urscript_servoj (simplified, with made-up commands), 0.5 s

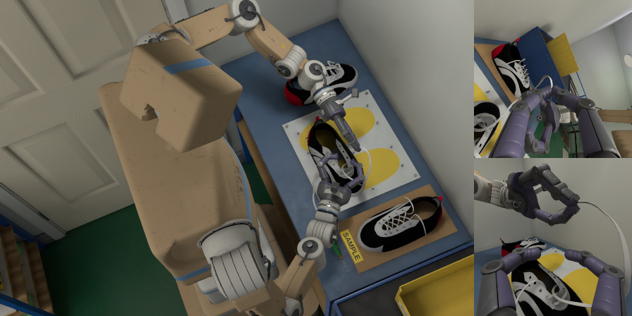R joints 4 15 -45 82 -3 18 108, 411 4 158, 66 75 3, 75 -66 -10, 34, tips 0 -26 130, 0 25 131. L joints 70 26 -120 76 25 30 -130, 433 -8 227, 10 -98 -17, -38 -19 90, 0, tips 0 4 146, 0 -7 147. Torso joints 621. Base. Camera 51 -580 1660, 5 43 -90, 92 -37 -12
right: servoj([0.0748, 0.2633, -0.7819, 1.4363, -0.0495, 0.3121, 1.8883])
right: rq_move(186)
right: set_thumb([0.000, -0.026, 0.130])
right: set_index([0.000, 0.025, 0.131])
left: servoj([1.2169, 0.4563, -2.1009, 1.3237, 0.4422, 0.5283, -2.2714])
left: rq_move(255)
left: set_thumb([0.000, 0.004, 0.146])
left: set_index([0.000, -0.007, 0.147])
set_torso([0.621])
set_base([0.000, 0.000, 0.0000])

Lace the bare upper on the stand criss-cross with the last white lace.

right: servoj([0.0741, 0.2636, -0.7817, 1.4373, -0.0496, 0.3120, 1.8888])
right: rq_move(187)
right: set_index([0.000, 0.025, 0.130])
left: servoj([1.2313, 0.2982, -1.9842, 1.2490, 0.2659, 0.4470, -1.9651])
left: set_thumb([0.000, -0.014, 0.136])
left: set_index([0.000, 0.021, 0.131])
set_base([0.000, 0.000, -0.0001])
